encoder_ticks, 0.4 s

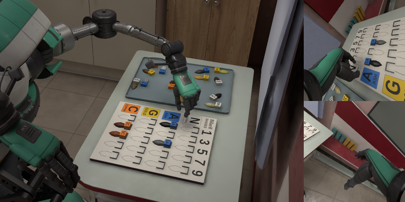R joints 142 83 -74 114 -84 104 -148, 419 -350 329, 0 0 -100, 100 0 0, 96, tips 15 -12 123, 21 106 124, 4 106 125, -13 107 122, -28 104 102. L joints 98 66 -80 97 99 -56 -18, 597 248 59, 3 -4 -100, -71 71 -4, 16, tips 15 -25 124, 15 -68 125, 7 -44 71, -10 -40 64, -21 -39 58. Torso joints 138. Base. Camera 752 -830 950, -19 76 -62, 97 26 2
3662,2988,1203,3340,1093,3228,360,96,15,-12,123,21,106,124,4,106,125,-13,107,122,-28,104,102,3166,2802,1142,3146,3178,1410,1841,16,15,-25,124,15,-68,125,7,-44,71,-10,-40,64,-21,-39,58,138,0,0,2048

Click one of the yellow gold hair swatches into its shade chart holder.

3662,2987,1203,3339,1092,3228,360,96,15,-12,123,21,106,124,4,106,125,-13,107,122,-28,104,102,3168,2882,1129,3173,2948,1431,2209,17,15,-25,124,15,-68,125,7,-44,73,-10,-40,66,-21,-39,60,138,0,0,2048
